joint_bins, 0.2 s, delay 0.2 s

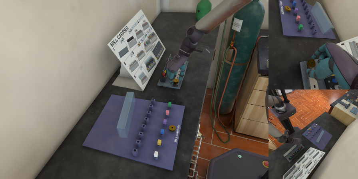R joints 59 57 42 100 5 30 -92, 512 -112 47, 0 0 -100, 59 81 0, 22, tips 15 21 124, 15 72 126, 6 43 74, -10 40 66, -22 39 59. Torso joints 748. Base. Camera 339 593 673, 38 -63 -68, -90 -41 -13

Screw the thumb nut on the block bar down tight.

128 128 128 128 128 128 128 35 128 130 128 128 125 128 128 128 128 128 128 128 128 128 128 128 128 128 128
